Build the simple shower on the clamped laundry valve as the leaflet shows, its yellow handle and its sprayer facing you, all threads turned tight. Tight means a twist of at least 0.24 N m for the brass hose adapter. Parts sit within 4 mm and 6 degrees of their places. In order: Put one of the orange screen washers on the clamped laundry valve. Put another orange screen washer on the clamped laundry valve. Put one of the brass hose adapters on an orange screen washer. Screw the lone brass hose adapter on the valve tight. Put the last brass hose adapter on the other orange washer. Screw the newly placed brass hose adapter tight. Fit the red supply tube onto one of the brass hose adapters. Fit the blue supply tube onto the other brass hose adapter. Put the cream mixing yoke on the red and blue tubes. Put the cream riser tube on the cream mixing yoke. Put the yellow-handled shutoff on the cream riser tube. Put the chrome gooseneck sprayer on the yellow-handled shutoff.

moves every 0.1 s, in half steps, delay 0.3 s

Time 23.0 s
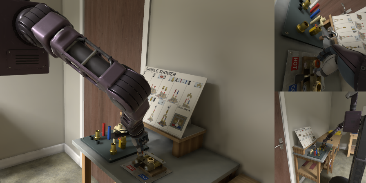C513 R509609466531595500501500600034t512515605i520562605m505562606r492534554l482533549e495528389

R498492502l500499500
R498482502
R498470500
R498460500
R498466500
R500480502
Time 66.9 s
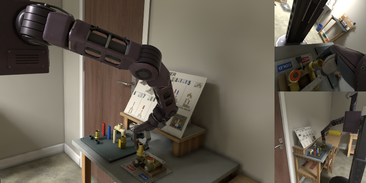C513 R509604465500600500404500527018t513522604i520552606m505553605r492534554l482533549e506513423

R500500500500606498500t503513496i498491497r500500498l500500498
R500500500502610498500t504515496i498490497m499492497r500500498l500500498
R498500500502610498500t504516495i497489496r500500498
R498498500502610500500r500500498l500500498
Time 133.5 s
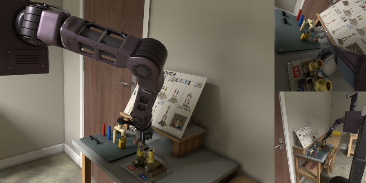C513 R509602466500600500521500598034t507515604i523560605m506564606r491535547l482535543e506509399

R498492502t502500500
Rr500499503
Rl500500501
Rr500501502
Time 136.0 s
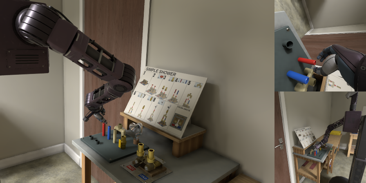C513 R462603530554577535445501583026t513520604i520558605m505558605r492534555l482533550e487532452

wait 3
R500500498
hold
R498500500
hold
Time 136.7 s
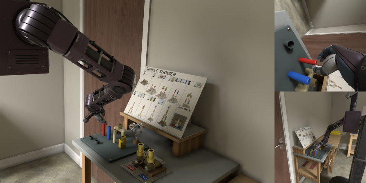C513 R462604530554577535444500583026t513520604i520558605m505558605r492534555l482533550e487533452

hold
R498516500
R498530500
R496536499
R496530501502498500500
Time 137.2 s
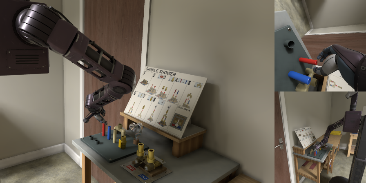C513 R462604530554577535445500583026t513520604i520558605m505558605r492534555l482533550e487533452

R496526501
R498522500
R498516500
R498510500
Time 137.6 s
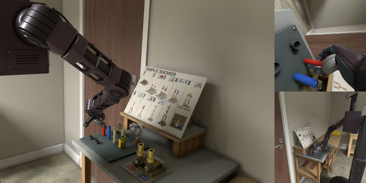C513 R462609530554577535445500583026t513520604i520558605m505558605r492534555l482533550e484537451

hold
hold
hold
Rt500511500i500490500m500490500
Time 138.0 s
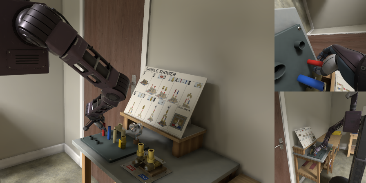C513 R462613530553577536444500583026t513520604i520558605m505558605r492534555l482533550e482540450

Rt500505500i500498500m500498500r500500499
Rt500504500i500496500m500497500r499500500
Rt500503500i500497500m500497500r499500500
Rt500505499i499496499m500496499r500500499l500500499
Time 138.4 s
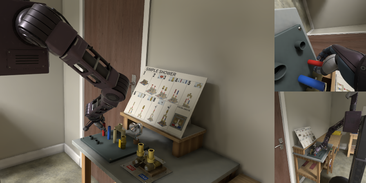C513 R462614530553577536444500583017t513524605i520554606m505554605r492534555l482533550e482540450

Rt500504500i500495500m500496500r501500500l501500500
Rt500503499i500498499m500499499
Rt500507498i500497499m500497499r500501498l500500498
R498492502r500500497l500500498
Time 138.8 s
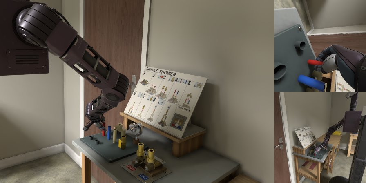C513 R462614530553577536444500583012t513527605i520551605m505552605r491534555l482533550e482540450

R498480502t501508498i499496499m500496499l500500498
R498460500r500500498l500500498e521470507
R498438500r500500498
R507418491
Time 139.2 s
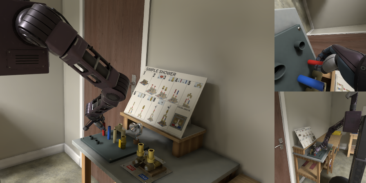C513 R462613530553577536444500583011t513528604i520551605m505552605r492534553l482533548e483540450

R518404474498500502500r500501498l500501498
R536412449495500503500e567426462
R554436425495500503500e567436435
R567464409495500505500e560450412
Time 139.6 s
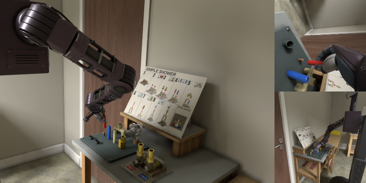C513 R462600529553577536444500583011t513528605i520551605m505551606r492534551l482533546e488532451

R574482402495502505500e552460397
R574490400495502505500e541464391
R574492400495500505500e531462389
R572492402495500505500e523458390
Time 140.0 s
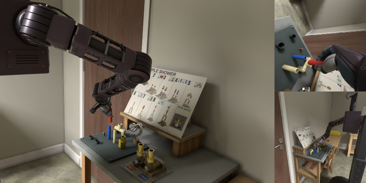C513 R473588514551579534444500583011t513528605i520551605m505551606r492535550l482534545e501520439

R574490402495500503500
R572492400493500503500
R572492400495500505500
R571494406495500505500
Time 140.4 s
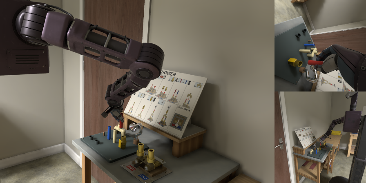C513 R487587494548582532444500583010t513528605i520551605m505551606r492535550l482534545e507512417

R566496413495502505500
R553502429
R536512451498500502500
R518514472
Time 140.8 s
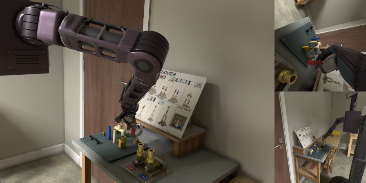C513 R501586474545584529444501583010t513528605i520551605m505551606r492535550l482534545e506504396

R507508491498500500500
hold
hold
hold
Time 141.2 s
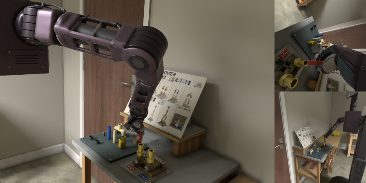C513 R508587465544585528444501583010t513528605i520551605m505551606r492535550l482534545e504502387

hold
hold
hold
R495500503
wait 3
R503506494499500506500
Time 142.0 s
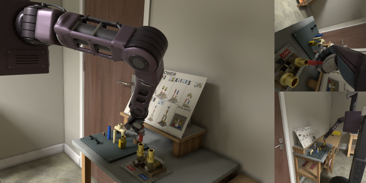C513 R508588465544585528444502583010t513528605i520551605m505551606r492535550l482534545e504502388

R505512491496500512500
R507514495496500512500
R505510505497500508500
R503508509497500504500
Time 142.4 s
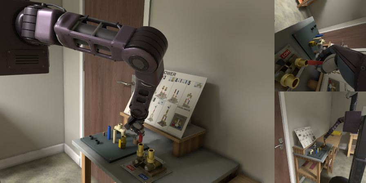C513 R508589464542587527444501583010t513528605i520551605m505551606r492535550l482534545e504502388

R500506510
R501504508
R501504506
R498504502503500496500
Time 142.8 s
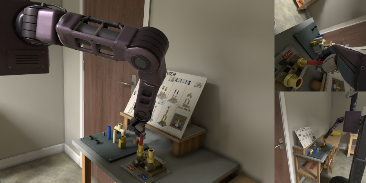C513 R509591465537589526444500583010t513528605i520551605m505551606r492535550l482534545e505502390

R492506499505500491500
R491506495508500485500
R491508493511500483500t500507498i500497500m500495498r499501499
R495506495508500489500
